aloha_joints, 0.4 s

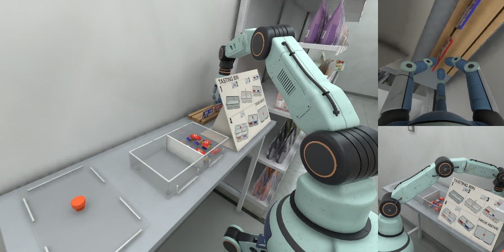R joints 47 43 57 9 73 -42, 426 -459 82, 0 1 -100, 99 -13 -1, 20, tips 0 -18 147, 15 9 147, -16 9 147. Torso joints 151. Base. Camera 104 464 413, 42 -78 -47, -85 -52 8
[0.822, 0.750, 0.998, 0.155, 1.270, -0.726, 0.14, 0.000, -0.018, 0.147, 0.015, 0.009, 0.147, -0.016, 0.009, 0.147, 0.151, 0.000, 0.000, 0.000]

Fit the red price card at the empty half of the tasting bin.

[0.818, 0.741, 1.024, 0.157, 1.249, -0.725, 0.14, 0.000, -0.018, 0.147, 0.015, 0.009, 0.147, -0.015, 0.009, 0.147, 0.151, 0.000, 0.000, 0.000]
